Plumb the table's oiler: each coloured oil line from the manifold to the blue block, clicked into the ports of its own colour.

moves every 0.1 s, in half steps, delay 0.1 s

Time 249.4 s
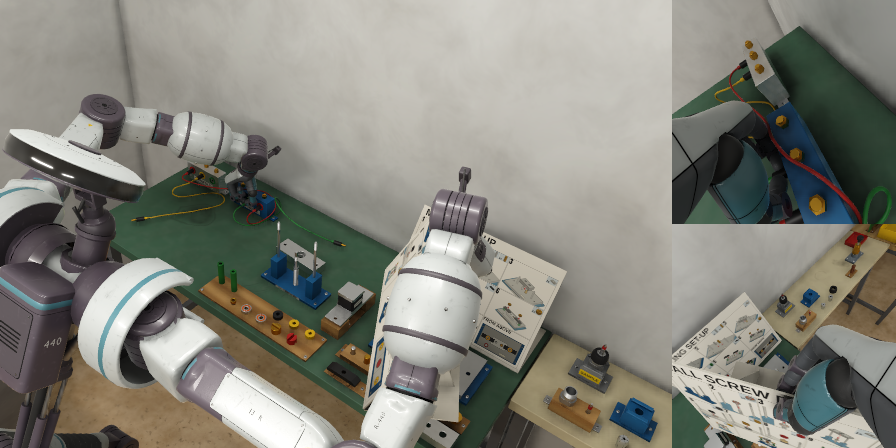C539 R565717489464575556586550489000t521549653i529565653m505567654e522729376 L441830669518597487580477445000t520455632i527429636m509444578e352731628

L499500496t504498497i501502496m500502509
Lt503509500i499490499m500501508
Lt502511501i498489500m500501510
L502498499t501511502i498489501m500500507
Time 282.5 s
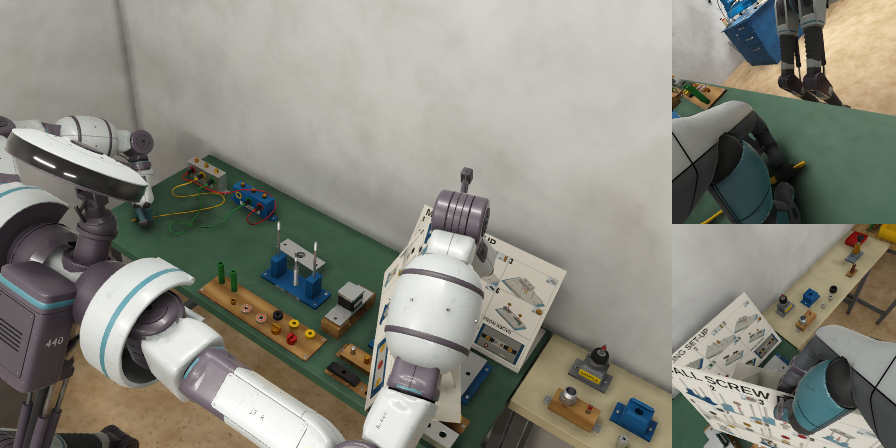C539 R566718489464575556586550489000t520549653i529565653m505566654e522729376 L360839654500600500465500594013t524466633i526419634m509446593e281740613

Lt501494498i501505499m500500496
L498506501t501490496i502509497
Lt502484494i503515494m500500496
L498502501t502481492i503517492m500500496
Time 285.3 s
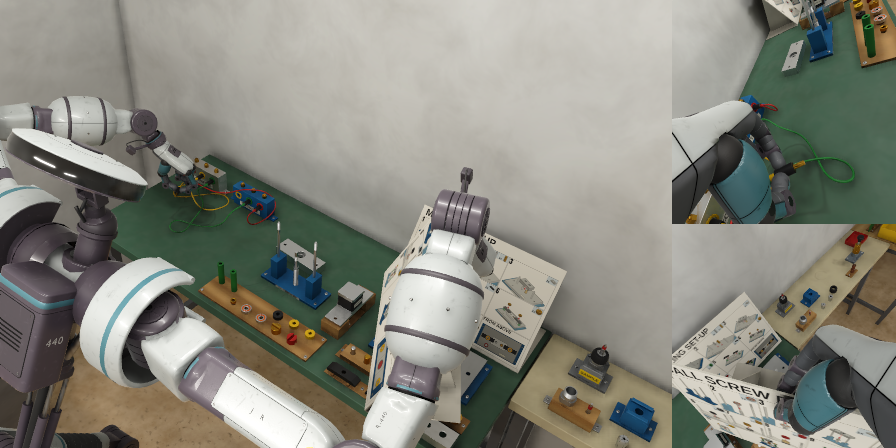C539 R566718490464575556586550489000t520549653i529565653m505566654e522729376 L390813662492600501400492505000t524454631i527428634m509445579e275729610

L534500504501434502500e508478504
L531502503501436502500
L528502503501438502500e514494507
Re502500503 L527504504499438503500e517522510
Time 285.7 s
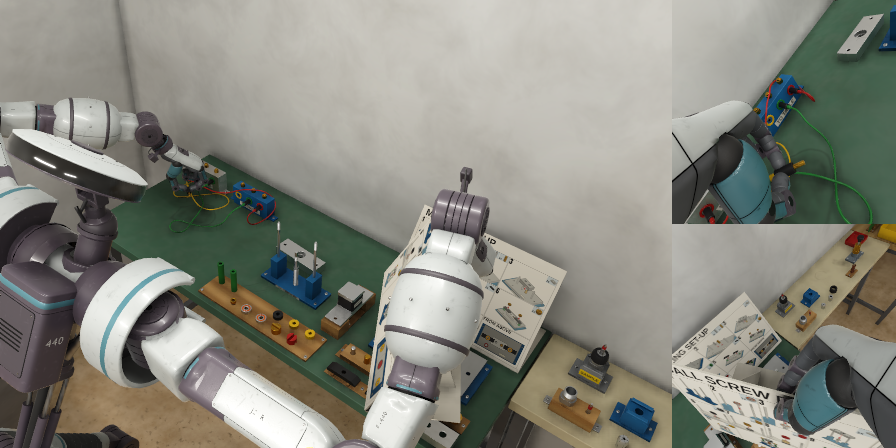C539 R566718490464575556586550489000t520549653i529565653m505566654e522730376 L396813663490599496409490459000t524454631i527428634m509445579e277725611

L529506504499434503500e522542514
L531508506499426503500e539534522
L532510505498422504500
L531510503498420504500
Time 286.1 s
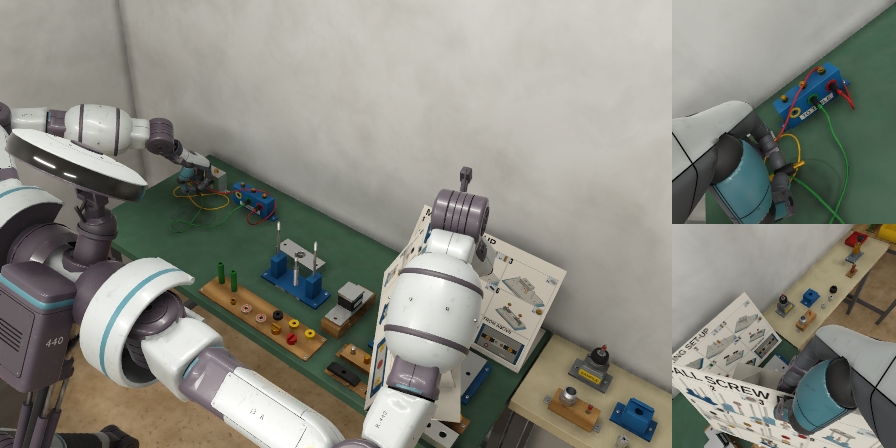C539 R565718490464575555586550489000t520549653i529565653m505566654e522729376 L402814663492599490439487421000t525454631i527428634m509445579e282731614

L531512503498422504500
L528514503498422504500e580500533
L528514503496422505500e585500532
L527514504495420503500t504482491e584504528
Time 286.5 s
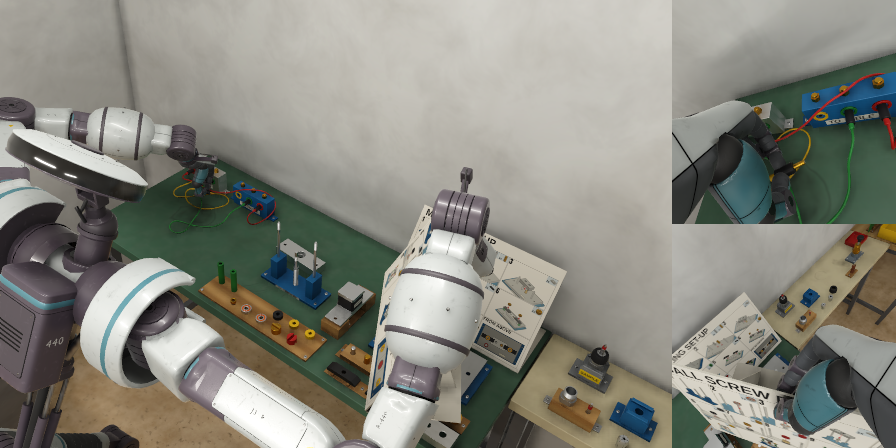C539 R566718490464575556586550488000t520549653i529565653m505566654e522730376 L409816664497599484490484402000t525454631i527428634m509445579e295732620

L526518502496420501500e582510524
L526518502496422501500e582510522
L524524500494422502500e583520519
L527520504496422501500e581508515
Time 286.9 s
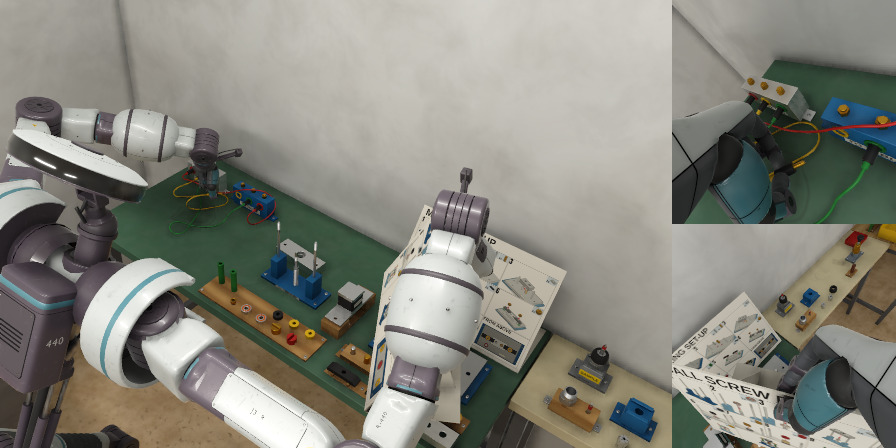C539 R566718490464575555586550488000t520549653i529565653m505566654e522730376 L415819664508598482544480412000t525454631i527428634m509445579e311733625

L528528505496424501500e581510513
L528532505496428501500e573520508
L531532510497448499500e564526505
L528532517500474500500e553522503
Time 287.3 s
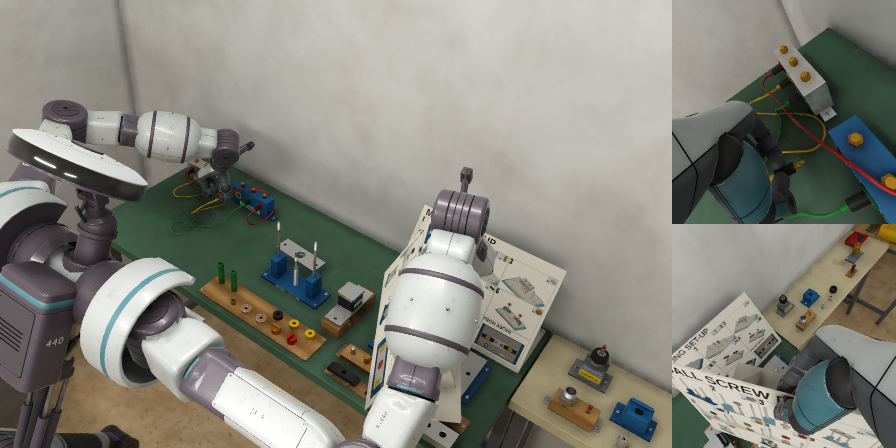C539 R566718490464575556586550488000t520549653i529565653m505566654e522729376 L421824666517597485582477447000t525454631i527428634m509445579e326736628

L523530520500492500500e540516502
L519516521500498500500
L511508512
hold
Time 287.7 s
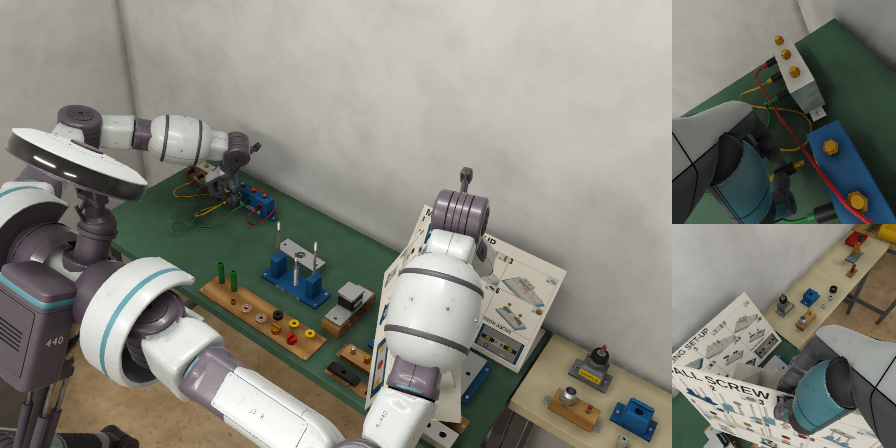C539 R566718490464575555586550488000t520549653i529565653m505566654e522729376 L426829670518597486585477453000t525454631i527428634m509445579e335740628

L500500500
hold
hold
L507498500502504499500
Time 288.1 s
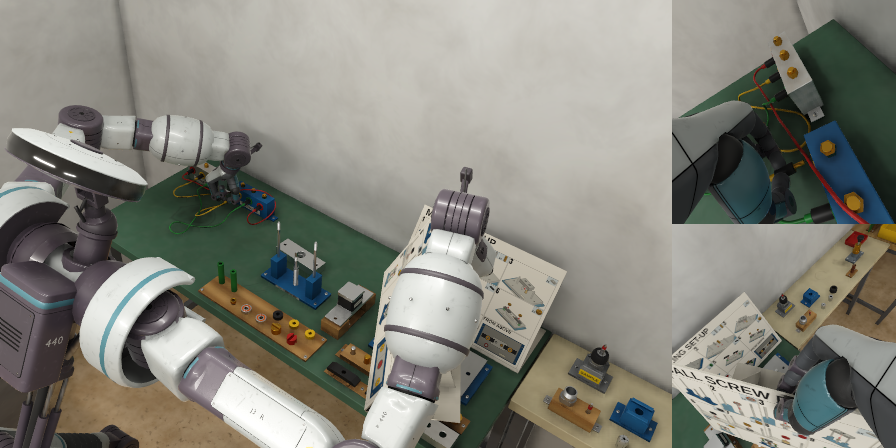C539 R566718490464575556586550489000t520549653i529565653m505566654e522729376 L426830670518597486585477453000t525454631i527428634m509445579e335740628

L514496503502506499500
L515496504
L511498509
L508500509
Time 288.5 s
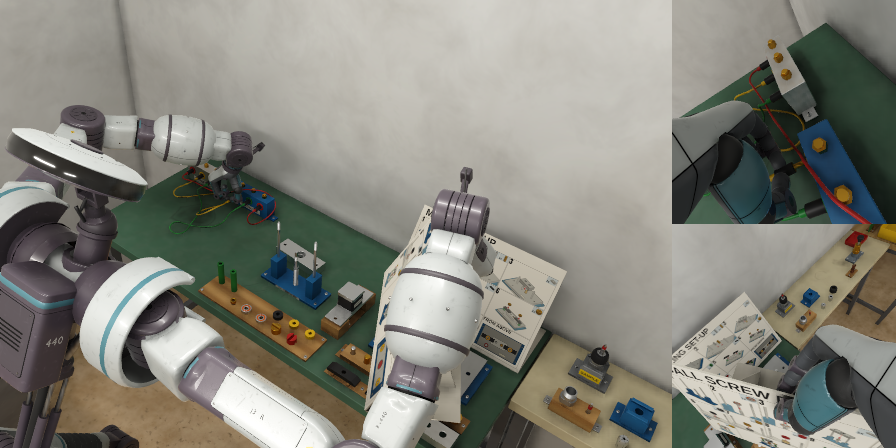C539 R566718490464575556586550489000t520549653i529565653m505566654e522729376 L428829671518597486584478450000t525454631i527428634m509445579e337740628

L507500510t504483492i505520486
L506500508
L506498508
hold
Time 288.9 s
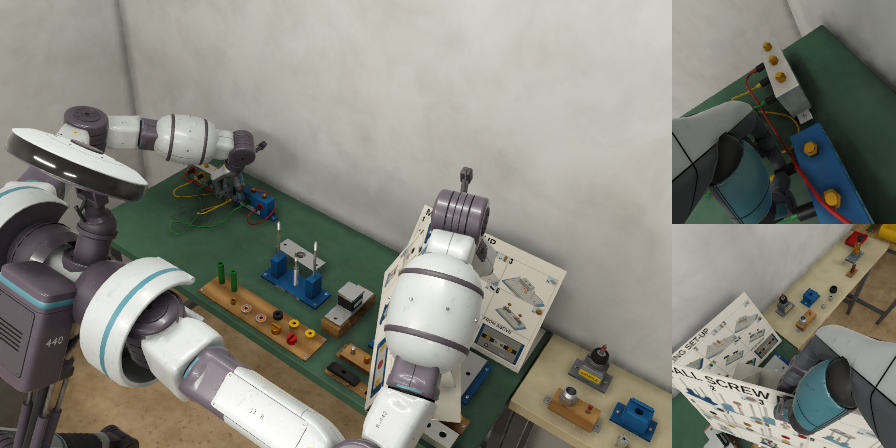C539 R566718490464575556586550489000t520549653i529565653m505566654e522729376 L430829673518597486584477451000t525455632i527428634m509445579e339740628

L502500503
hold
hold
hold
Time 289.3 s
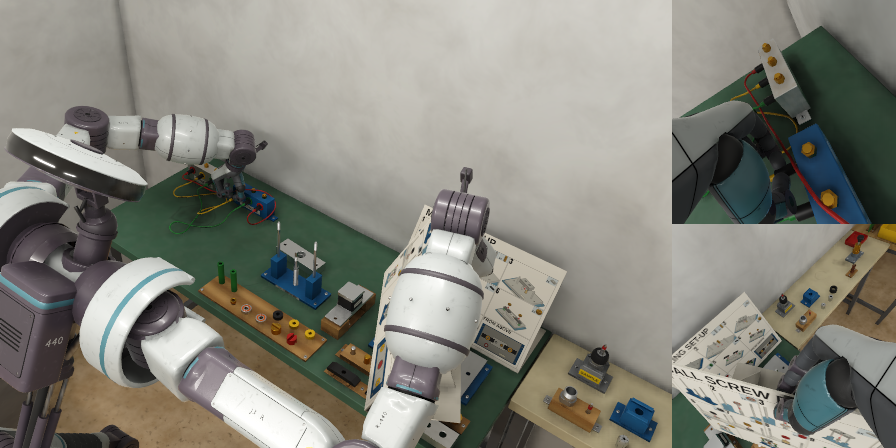C539 R566718490464575556586550489000t520549653i529565653m505566654e522729376 L430829673518597487584477451000t525455632i527428634m509445579e339740628

L504502507t504480490i505522484
L510502510t504479489i505523483
L516502516
L520502518t504475486i505524485
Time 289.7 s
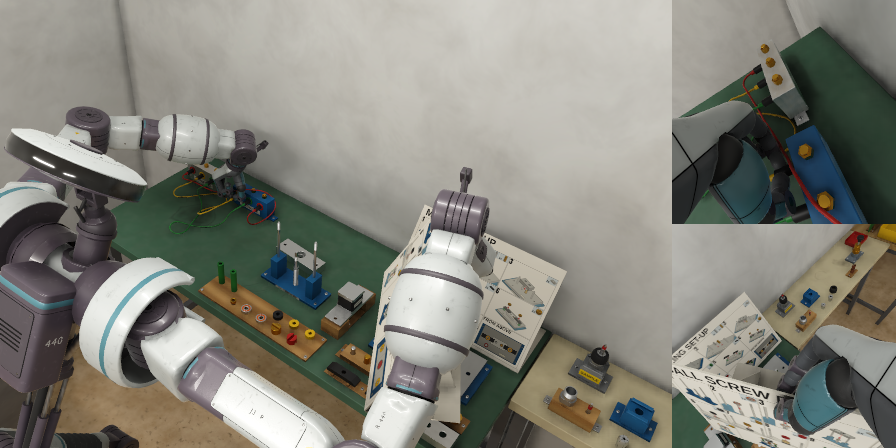C539 R565718490464575556586550489000t520549653i529565653m505566654e522729376 L431829674518597487584478451000t524454631i527428634m509445579e340741628

L521500520502502499500
L521498517
L516500513i506526483
hold
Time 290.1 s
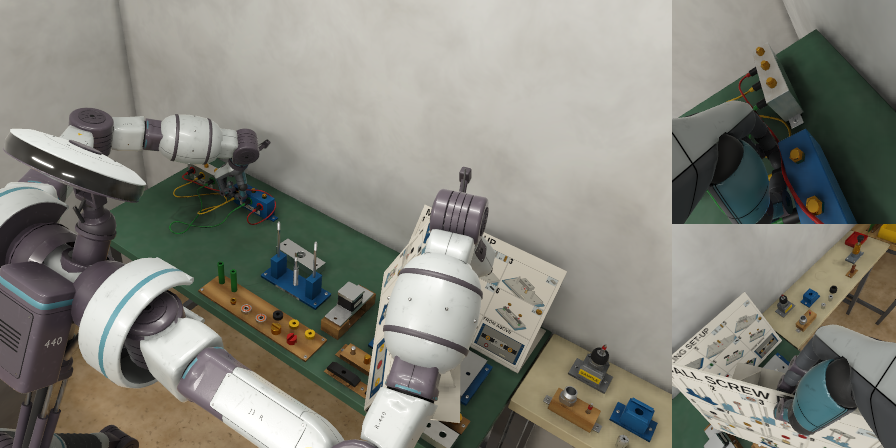C539 R565718489464575556586550489000t520549653i529565653m505566654e522729376 L432829676518597487584478451000t521452632i527427635m509445579e343741628

hold
hold
R495500513 L505500504498502501500
R480498528 L499500498t506484491i504519489m500500503e496490501
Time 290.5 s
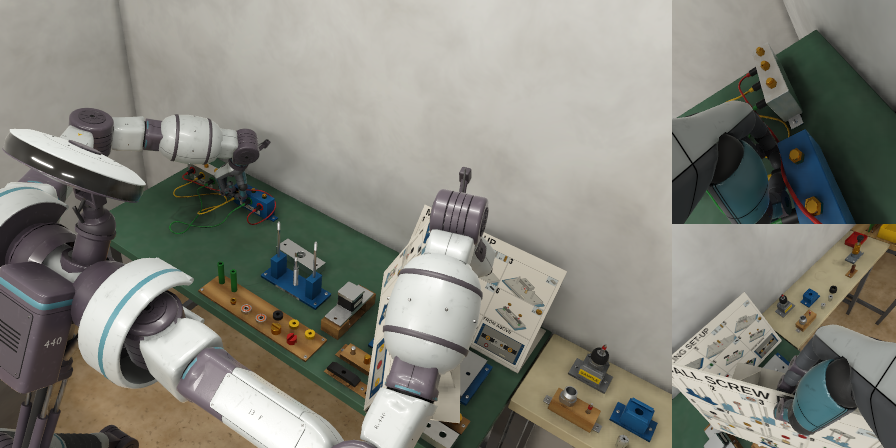C539 R565717489464575556586550489000t520549653i529565653m505566654e522729376 L432829676519597488584478451000t521452632i527427635m509445579e343741628

R459492550 L498500497t504501500i501503496m500502508
R440488565 Lt503513503i499491500m500500510
R424484576500498500500 Lt503516503i499489500m500500508
R415484582498496501500 L500498500t501514502i498489501m500500507
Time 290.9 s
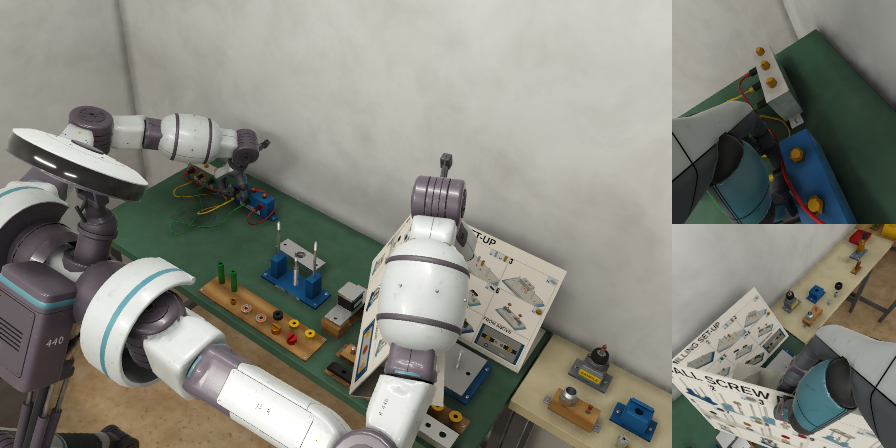C539 R555716500464575556586550488000t520549653i529565653m505566654e525728380 L432829676518597487584478450005t524460633i526422635m509446588e342740629

R412482584499494503500 L494486499t500505499i499496500
R412482584501494502500 L490470500t500500499
R411482582501494502500 L478442503i500501500
R408484582501492502500e536480582 L463416506500502500500t500499500i500501500
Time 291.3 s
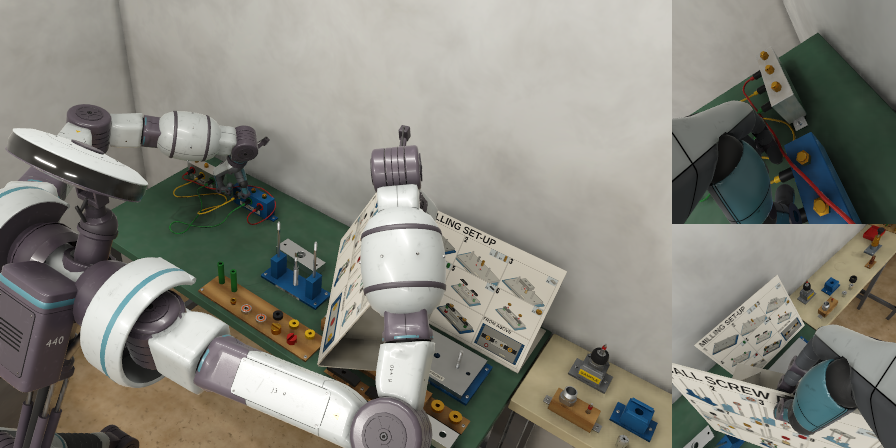C539 R537713517463575554586549491000t520549653i529565653m505566654e533726394 L431825675518597487584478450017t525468633i525415635m509446593e341739629

R407484580501490502500e534476586 L450396512501512502500
R407482580501490502500e533472591 L439392517503526505500e433442497
R407486580501490504500t508544475 L435392522506540506500e421436491
R407486580501490504500 L435392525507550507500
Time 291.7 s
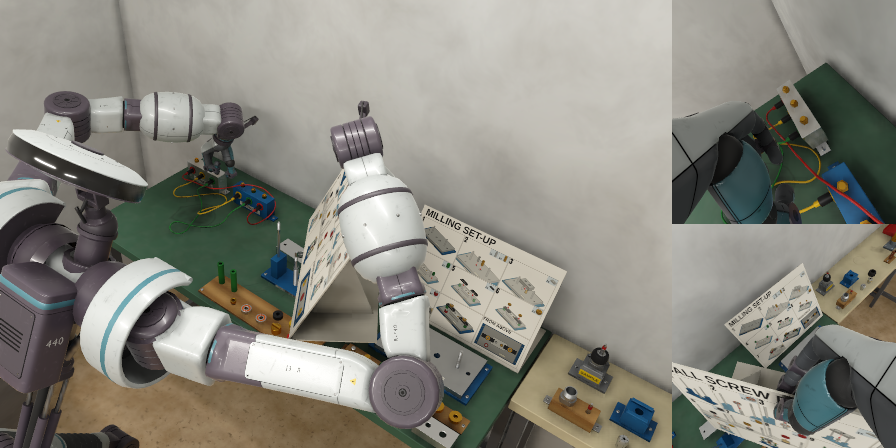C539 R517710533459575552587550497000t520549653i529565653m505566654e541722413 L420804678514598487577481440016t524467633i525416635m509446593e329730628

R406488578499488503500 L432398524510554508500
R406490578501488502500 L428400525510556508500
R405488577501486502500 L427398528511554505500
R403488575501486502500e504470609 L427398528509552503500e403466467
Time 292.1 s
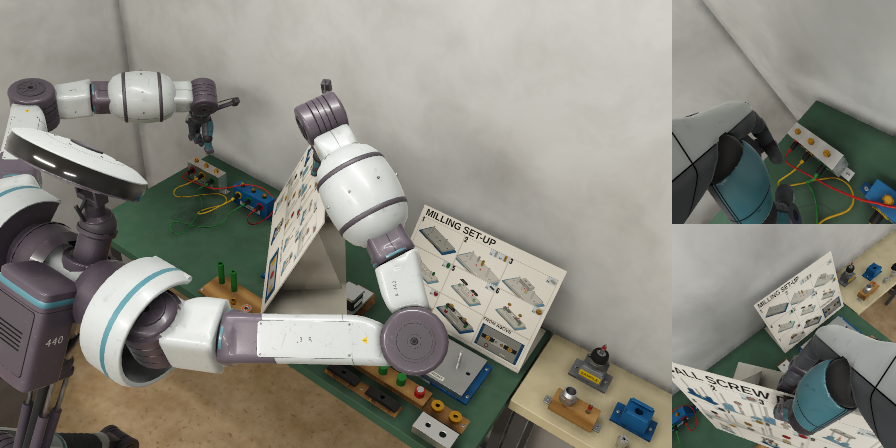C539 R498708549454574548586551503000t521549653i529565653m505566654e545716435 L405783684505599490549489414016t524467633i525416635m509446593e311720624

R403490575501486502500e498468608 L425400529511548502500e405474463
R403492575501484502500e492472609 L424398530510544500500e409480462
R402494573501484504500e488476610 L424400530508538502500e419488463
R402498573501484504500e482478609 L424402530507532500500e430492465
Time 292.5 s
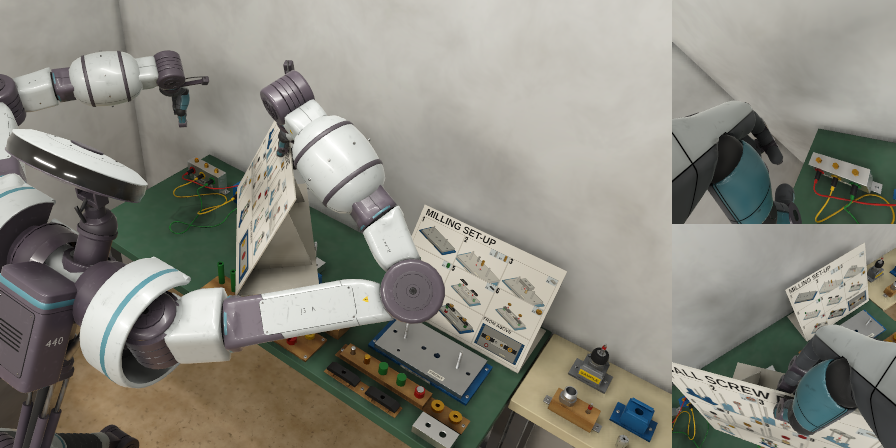C539 R477706564449574543585551513000t521549653i529565653m505566654e545710458 L390762690500600496518496402016t524467633i525416635m509446593e291714617

R401498572501482502500e478478607 L423404533506526498500e439494467
R401500572501480502500e473480606 L423404533504522499500e451490470
R400502570501480504500e467482602 L428410529504514499500
R399506568501480504500 L436422527503508501500
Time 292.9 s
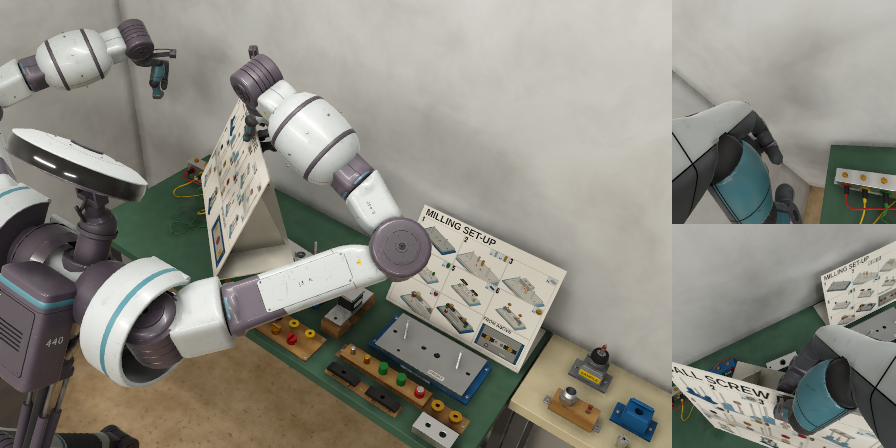C539 R456706578443574536582552524000t521549653i529565653m505566654e540705480 L374742697500600500500500400016t524467633i525416635m509446593e279712610

R401508567502478503500 L453442520500504500500
R399512568502478503500 L472464512500502500500
R401516567499476503500 L487484506
R398518564499476503500
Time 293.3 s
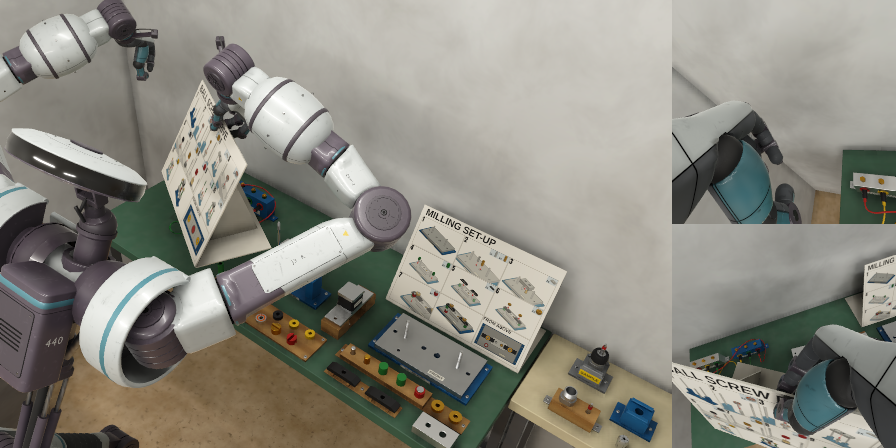C539 R434709592437573527577553536000t521549653i529565653m505566654e531703502 L365731700500600500497500400016t524467633i525416635m509446593e275711608

R397524562501476504500e449508585
R399530561501476504500 L500500500
R399536558501474504500
R400542556501474504500
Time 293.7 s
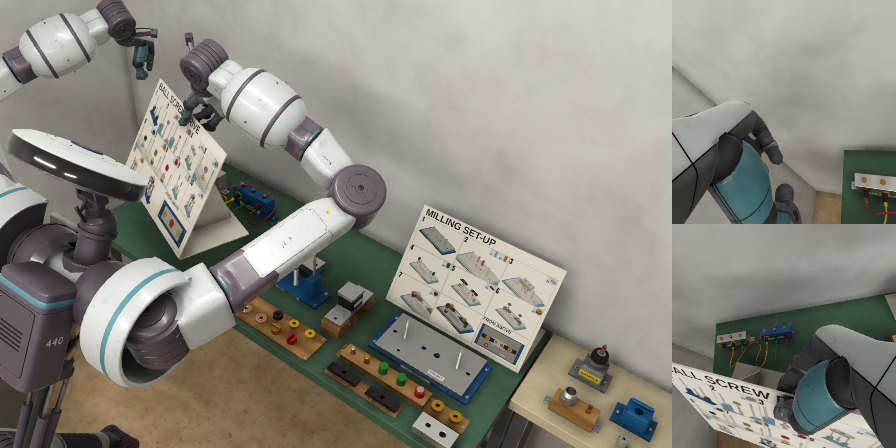C539 R413714604432572514568555549000t521549653i529565653m505566654e520704520 L365731700500600500497500400016t524467633i525416635m509446593e275711608

R403552553502474503500
R407560548501476502500
R413572542499480503500
R418580536499482503500
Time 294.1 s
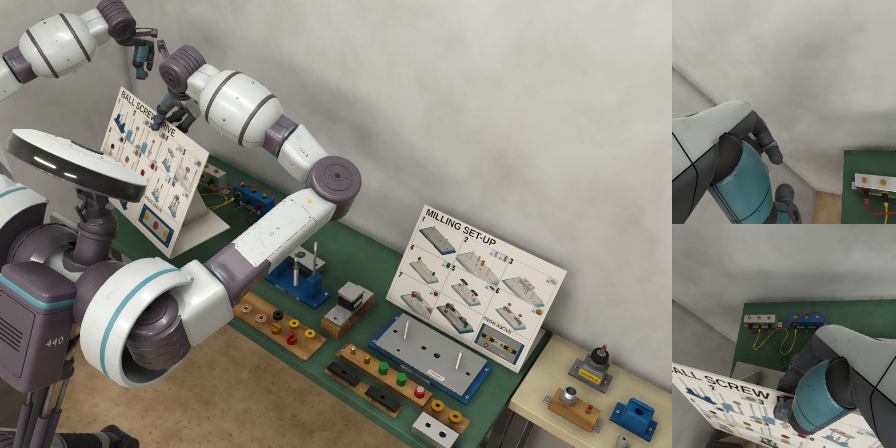C539 R392725614430571501558555560000t521549653i529565653m505566654e507710536 L365731700500600500497500400016t524467633i525416635m509446593e275711608

R428594529499488503500
R441602523501494502500
R455612516501498502500
R467614508e487554513
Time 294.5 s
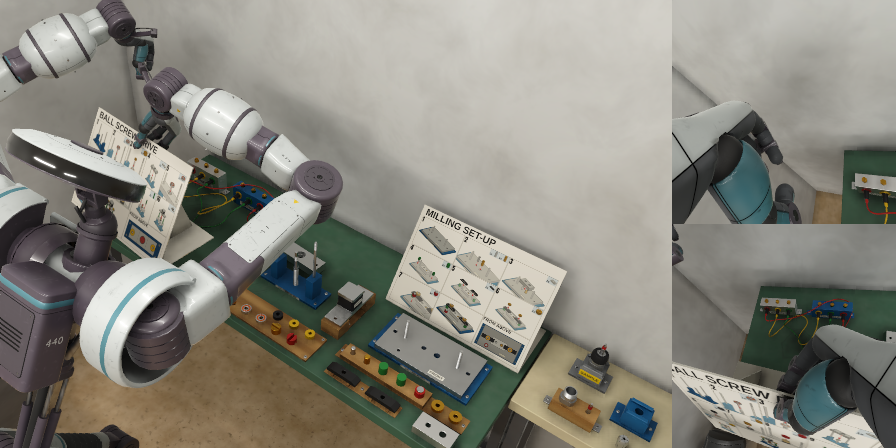C539 R377745619430571495552556565000t521549653i529565653m505566654e498721546 L365731700500600500497500400016t524467633i525416635m509446593e275711608

R482612502e496556505
R492600498
R499578498
R502548499
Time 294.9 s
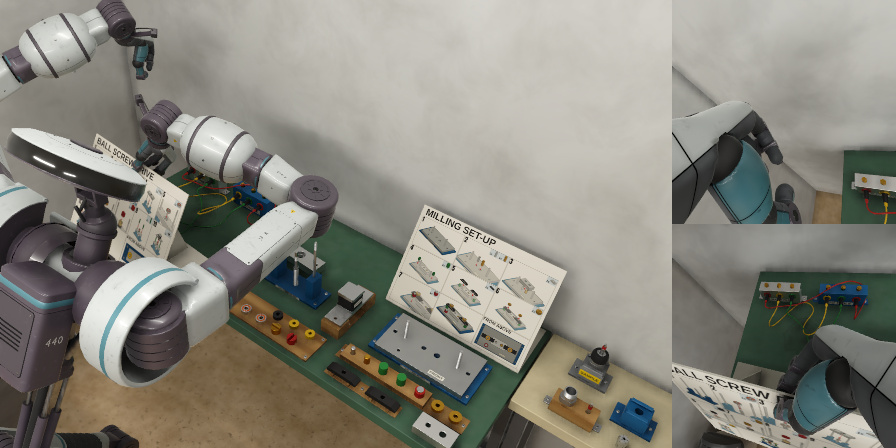C539 R373767619429571495552556565000t521549653i529565653m505566654e496732548 L365731700500600500497500400016t524467633i525416635m509446593e275711607

R502522499
hold
hold
hold
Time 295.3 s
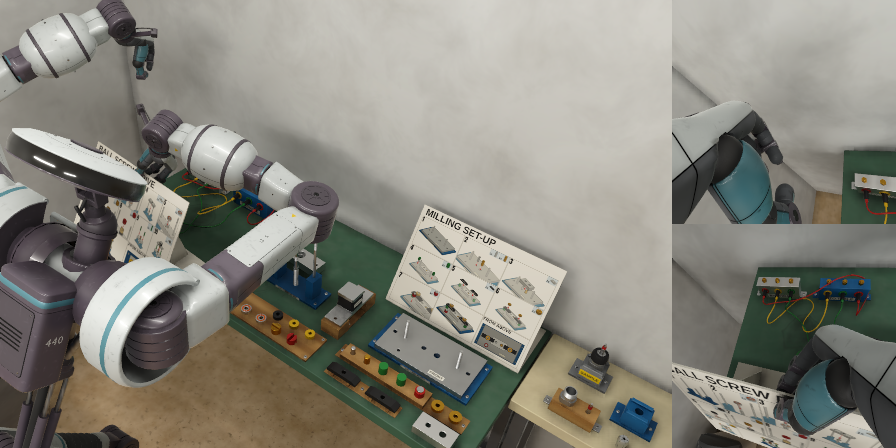C539 R373772619429570496552556565000t521549653i529565653m505566654e497736547 L365731700500600500497500400016t524467633i525416635m509446593e275711607

R503508505498500501500
R506520513497500502500
R513530523494500502500
R521528531494502502500
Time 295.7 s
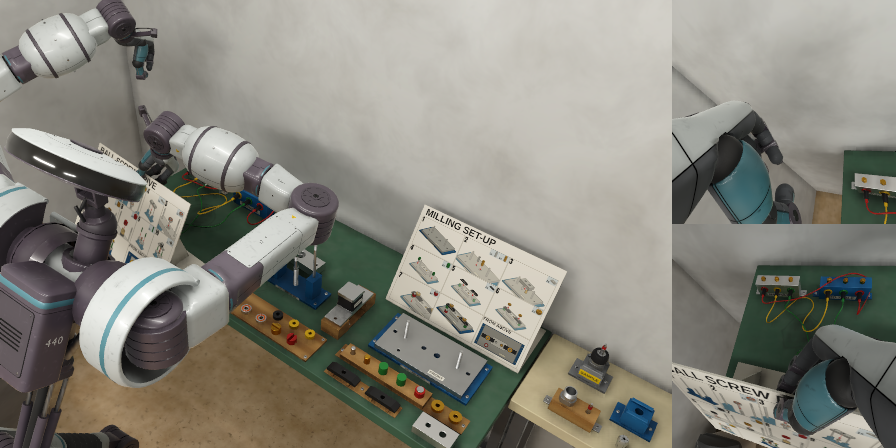C539 R374774621429570495551557564000t521549653i529565653m505566654e497738547 L365731700500600500497500400016t524467633i525416635m509446593e275711607

R531518539
R538506542
R540498545
R540498545
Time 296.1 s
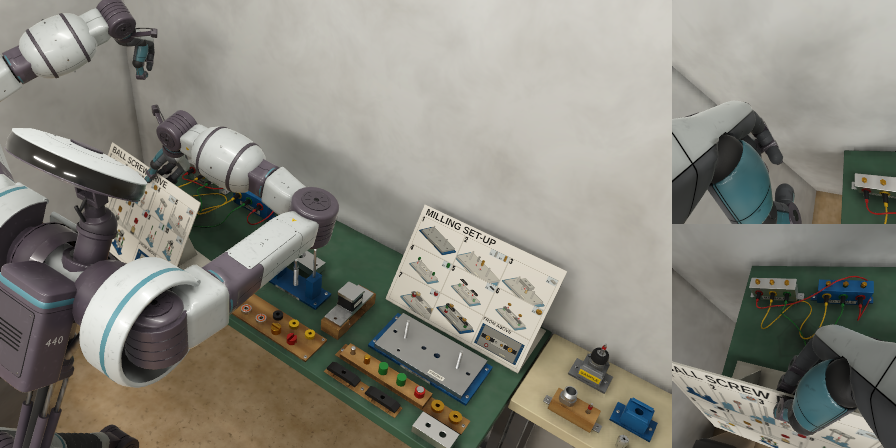C539 R380778629428570494551559562000t521549653i529565653m505566654e497740547 L365731700500600500497500400016t524467633i525416635m509446593e275711608

R540498545
R542498544
R542498544
R539498544
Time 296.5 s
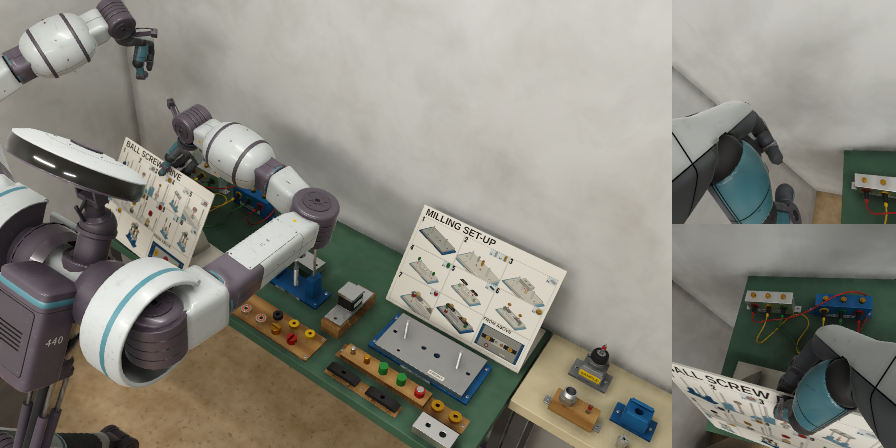C539 R389777639429570494552559562000t521549653i529565653m505566654e497741547 L365731700500600500497500400016t524467633i525416635m509446593e275711607

R539500544
R539500544
R532500536
R522498526
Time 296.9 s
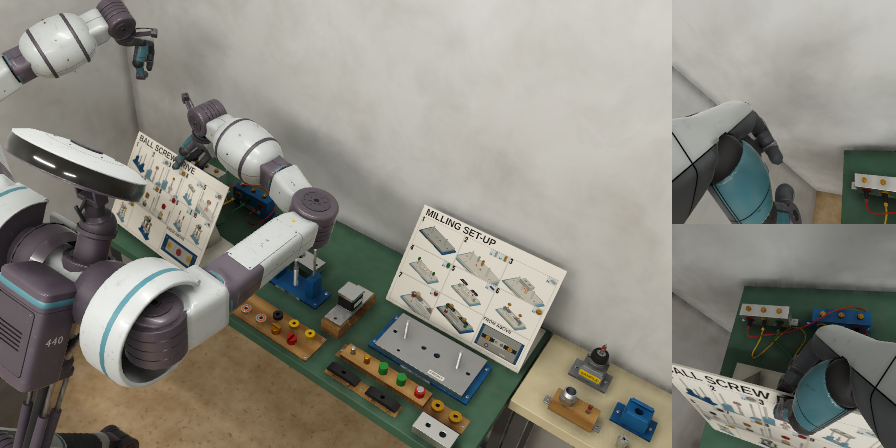C539 R396777648428570494552559562000t521549653i529565653m505566654e497741547 L365731700500600500497500400016t524467633i525416635m509446593e275711607

R512498514
hold
hold
hold
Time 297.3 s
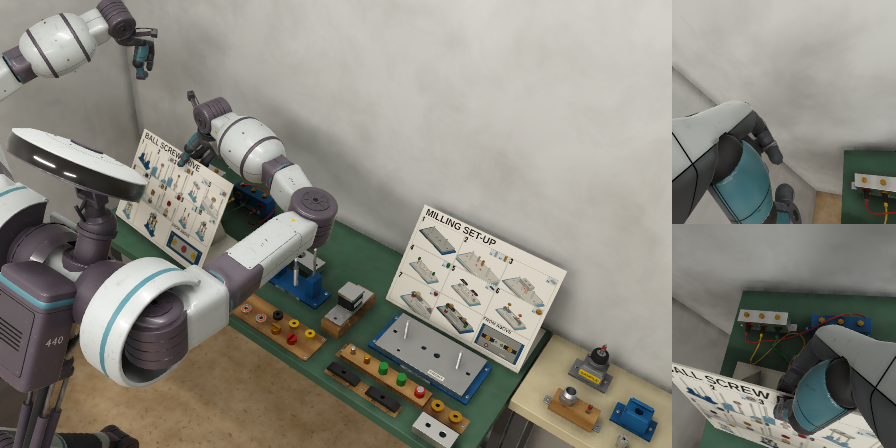C539 R399777651428570494552559563000t521549653i529565653m505566654e496741547 L365731700500600500497500400016t524467633i525416635m509446593e275711607

hold
hold
hold
R507498507
R516498516
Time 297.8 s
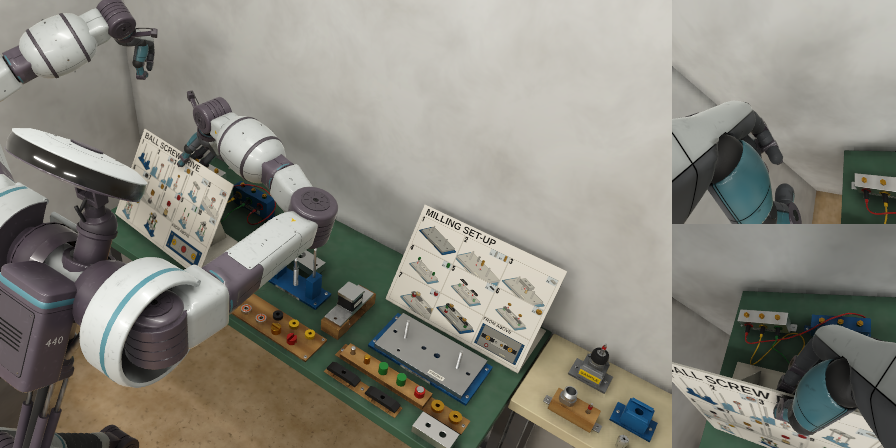C539 R399777651428570494552558563000t521549653i529565653m505566654e496741547 L365731700500600500497500400016t524467633i525416635m509446593e275711607

R526498528
R532500536
R537500540
R537500540
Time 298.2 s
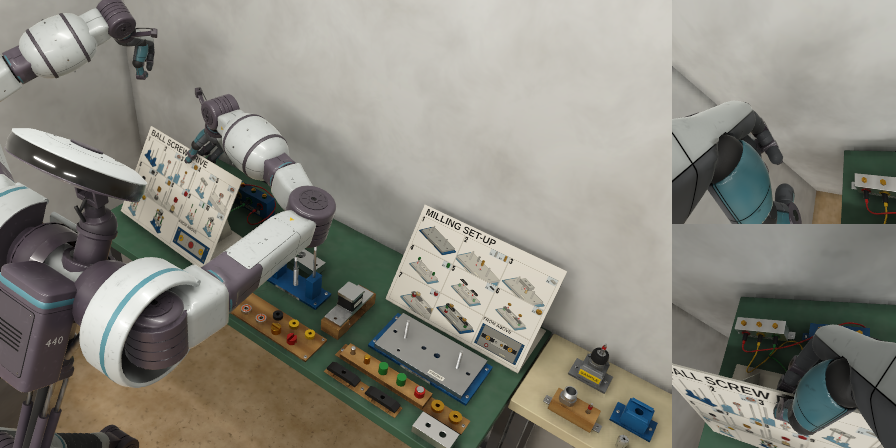C539 R404778657428570494552559563000t521549653i529565653m505566654e495741548 L365731700500600500497500400016t524467633i525416635m509446593e275711607

R536500539
R532504534502500499500
R525508526505500497500
R518510519504500495500
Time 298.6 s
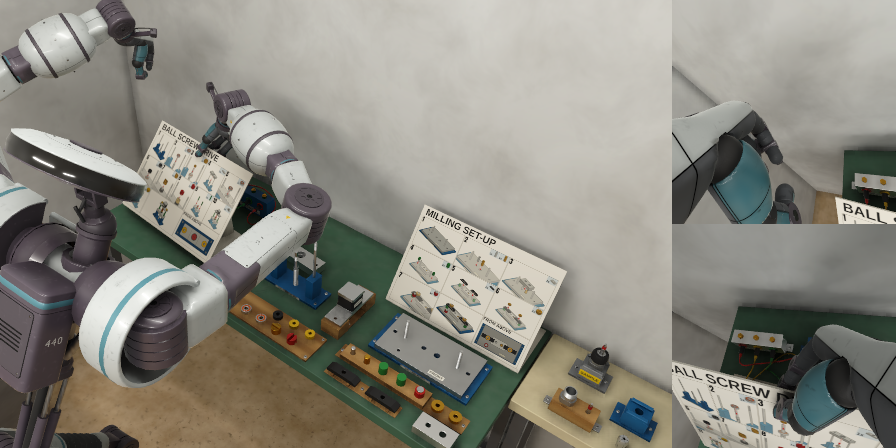C539 R410777664428569494551558563000t522549653i529566653m505565653e492740550 L365731700500600501497501400016t524467633i525416635m509446593e275711607

R510510510
Rt505544476i500472485m502487493
hold
hold
hold
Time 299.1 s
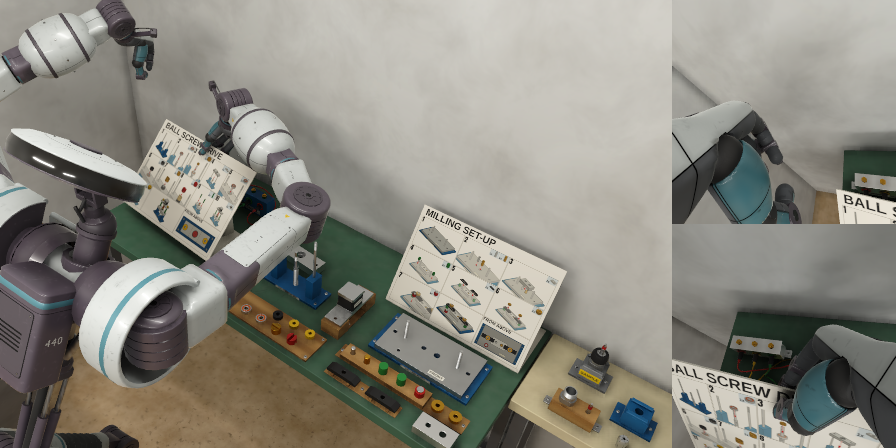C539 R412776666429571495552557564000t522549652i528566653m505565653e492739550 L365731700500600501497501400016t524467633i525416635m509446593e275711607

R503510501501500497500
R503508501504500495500
R500508500507500493500
R499508498510500490500
R499510498511500488500
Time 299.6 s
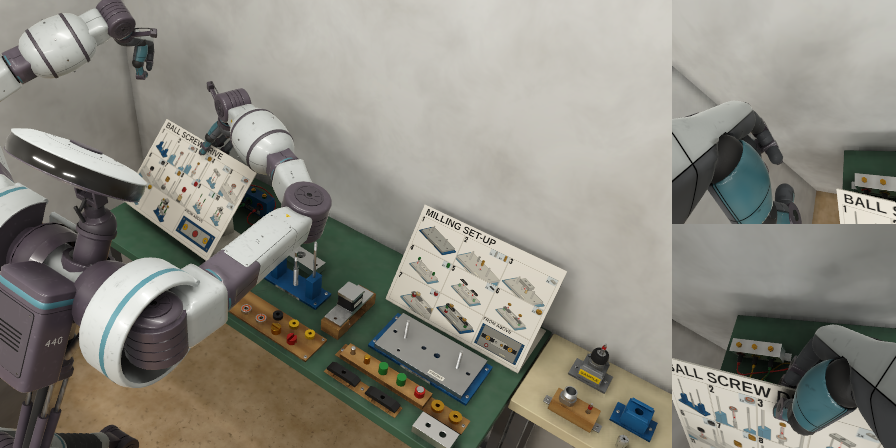C539 R412776666431573497553553566000t522550652i528567654m505565653e492739550 L365731700500600500497500400016t524467633i525416635m509446593e275711607

R499512498513500487500
R500514500513500487500
R500516500512500489500
R500520500510500490500
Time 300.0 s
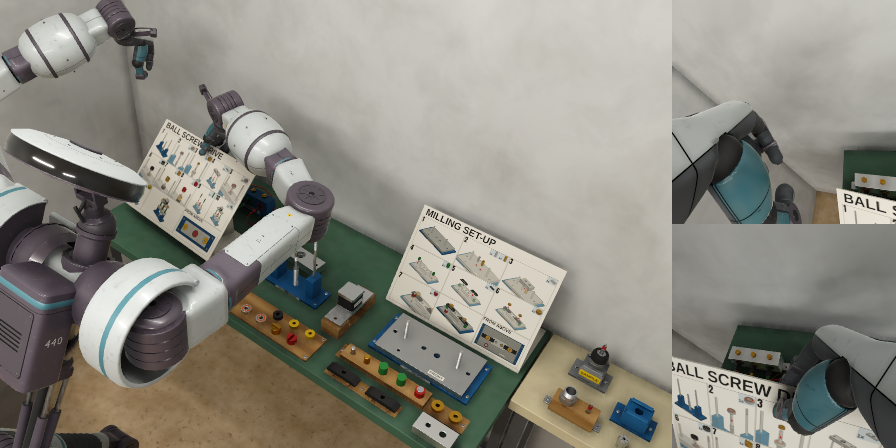C539 R412776666437578504557542570000t522550652i528567654m505564653e494737549 L365731700500600501497501400016t524467633i525416635m509446593e275711607

R500522500507500493500
R500524500503500493500
R500526500
R499526503501500497500t506543476i500471485
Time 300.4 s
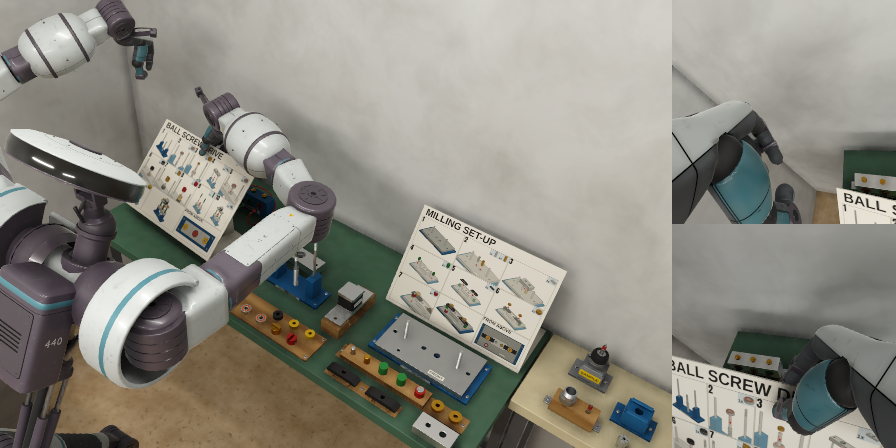C539 R412776666440580508558537572000t523550652i528568654m505564653e496737548 L365731700500600501497501400016t524467633i525416635m509446593e275711607

R501526502
hold
R499524503
R498516504
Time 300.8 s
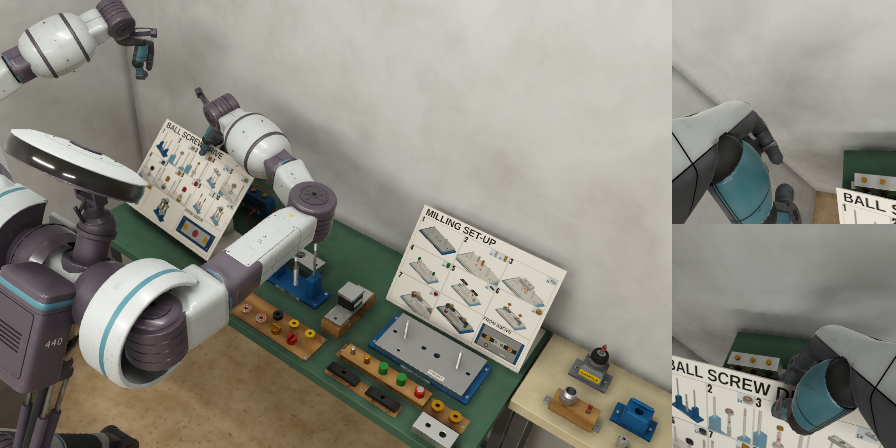C539 R412777666440580508558537572000t524550652i530568654m505564653e496737548 L365731700500600501497501400016t524467633i525416635m509446593e275711607

R497506502
R498502501
R498498501
R498496501
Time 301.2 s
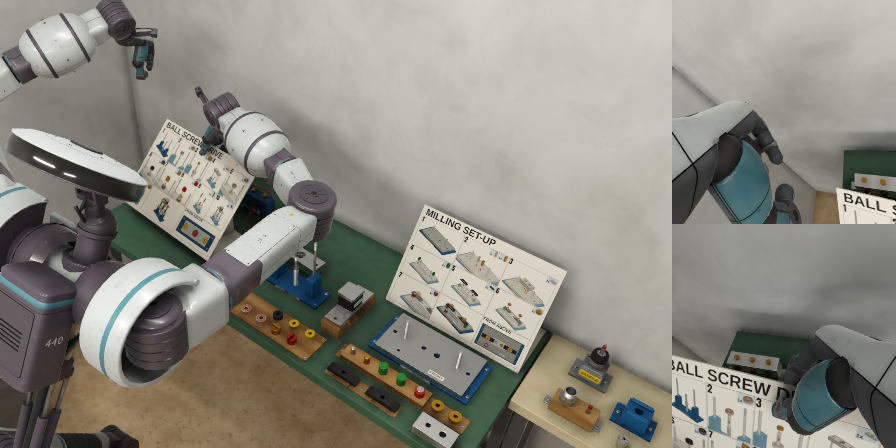C539 R412776666440580507559537572000t524550652i530568654m505564653e496736548 L365731700500600500497500400016t524467633i525416635m509446593e275711608

hold
hold
hold
hold
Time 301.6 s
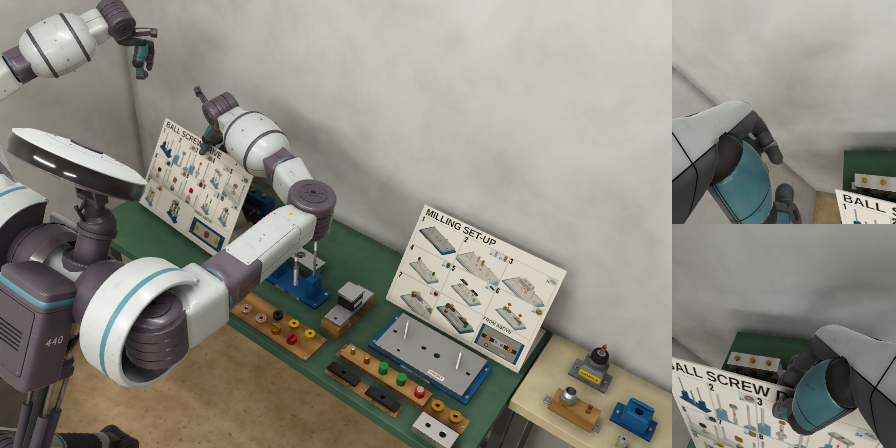C539 R412776666441580508559536572000t523550652i530567654m505565654e496736548 L365731700500600500497500400016t524467633i525416635m509446593e275711607

hold
hold
hold
R499502498m502485491
R499504498
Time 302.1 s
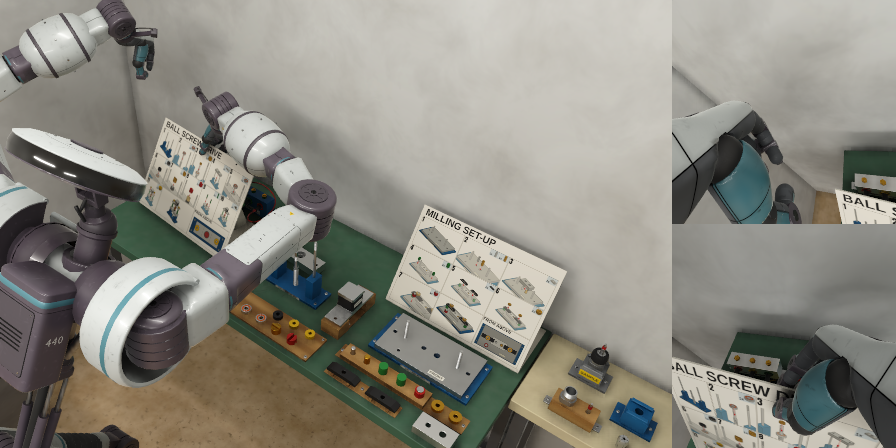C539 R412776666441580508559536572000t523550652i530567654m505565654e496736548 L365731700500600500497500400016t524467633i525416635m509446593e275711607

R502506499
R503504501
hold
hold
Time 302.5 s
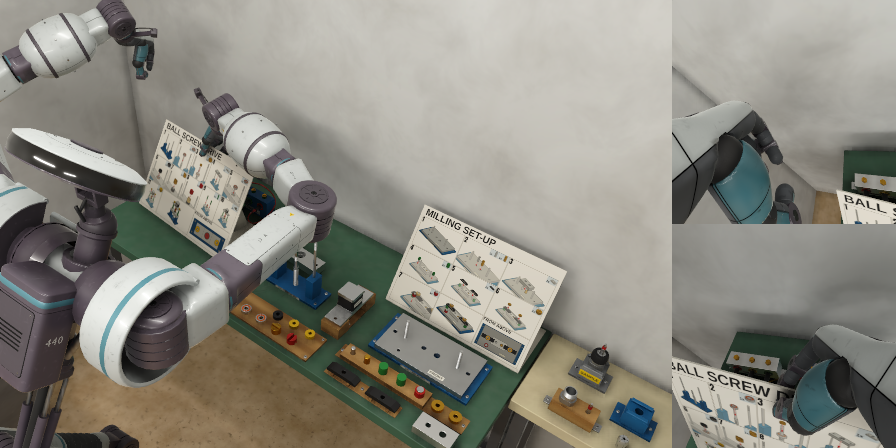C539 R412777666441580508559536572000t523550652i530567654m502565653e496736548 L365731700500600500497500400016t524467633i525416635m509446593e275711607

hold
hold
R499500498
R497500499
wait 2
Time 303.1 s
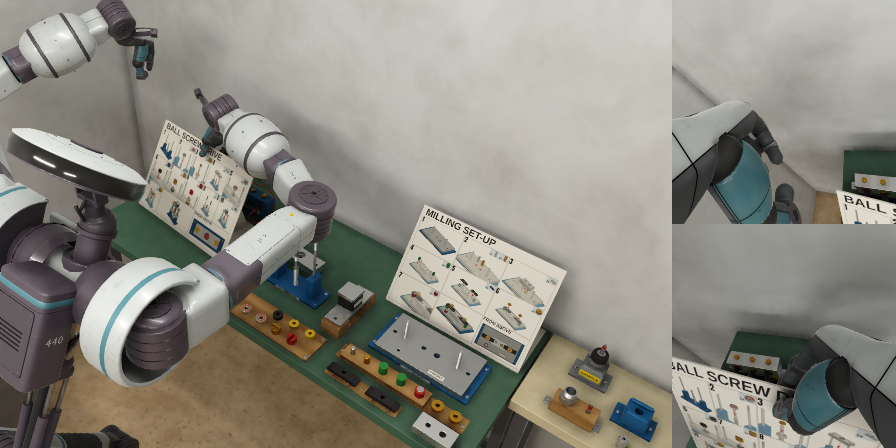C539 R412778666441580508559536572000t523550652i530567654m502565653e496737548 L365731700500600500497500400016t524467633i525416635m509446593e275711607

hold
R500502500t503523491i499485494m503492496
Rt500499500i500499500m500499500
Ri500501500m499500500
Rm499501500
